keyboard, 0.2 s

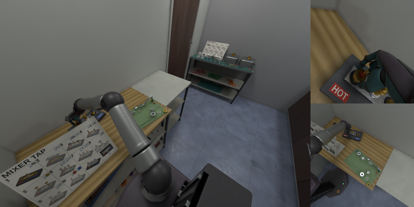R -598 680 496, -4 100 -7, -98 -2 21, 14, tips 4 26 125, 25 65 125, 6 45 70, -10 41 63, -21 40 56. Base. Camera 756, 0 68 73, 100 0 0

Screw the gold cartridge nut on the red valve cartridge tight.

> x12 thumb 4 0 -1 index -3 1 1
